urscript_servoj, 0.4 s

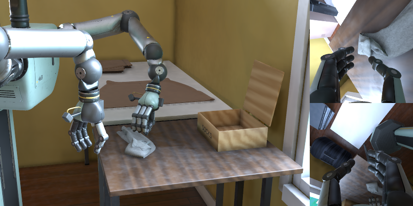R joints 136 61 -125 135 -79 21 5, 377 -289 174, -3 1 -100, -91 42 3, 31, tips 0 -25 145, 23 24 147, 0 24 146, -23 24 146. L joints 106 39 -118 107 -44 26 54, 478 68 92, -17 -48 -86, 30 81 -51, 35, tips 0 27 145, 23 -26 147, 0 -26 147, -23 -26 147. Torso joints 637. Base. Camera 723 -1385 677, -13 94 -31, 99 14 0
servoj([2.3736, 1.0567, -2.1812, 2.3613, -1.3875, 0.3653, 0.0814]) # right
rq_move(192) # right
set_thumb([0.000, -0.025, 0.145]) # right
set_index([0.023, 0.024, 0.147]) # right
set_middle([0.000, 0.024, 0.146]) # right
set_ring([-0.023, 0.024, 0.146]) # right
servoj([1.8542, 0.6765, -2.0632, 1.8739, -0.7761, 0.4586, 0.9338]) # left
rq_move(184) # left
set_thumb([0.000, 0.027, 0.145]) # left
set_index([0.023, -0.026, 0.147]) # left
set_middle([0.000, -0.026, 0.147]) # left
set_ring([-0.023, -0.026, 0.147]) # left
set_torso([0.637])
set_base([0.000, 0.000, 0.0000])

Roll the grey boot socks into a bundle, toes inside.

servoj([2.3752, 1.0579, -2.1805, 2.3615, -1.3883, 0.3665, 0.0808]) # right
rq_move(191) # right
set_thumb([0.000, -0.026, 0.145]) # right
set_index([0.023, 0.024, 0.146]) # right
servoj([1.9974, 0.3263, -2.0537, 1.9259, -1.0065, 0.2941, 1.2349]) # left
rq_move(159) # left
set_thumb([0.000, 0.033, 0.145]) # left
set_index([0.023, -0.032, 0.147]) # left
set_middle([0.000, -0.032, 0.147]) # left
set_ring([-0.023, -0.032, 0.147]) # left
